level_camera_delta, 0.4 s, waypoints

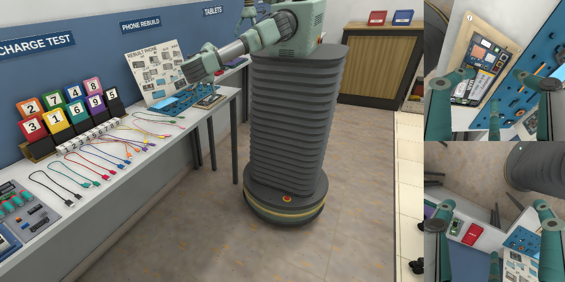R 216 229 1582, 0 100 0, -54 0 -84, 142, tips 0 -82 147, 71 41 147, -71 41 147. L -84 468 1203, -22 97 14, -88 -13 -46, 75, tips 0 45 147, 41 -23 146, -39 -23 147. Base. Camera 1310, -4 54 84, 100 8 0

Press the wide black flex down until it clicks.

R499500500 L501482499500500501499t500500500i498500501m500500500 B500500500
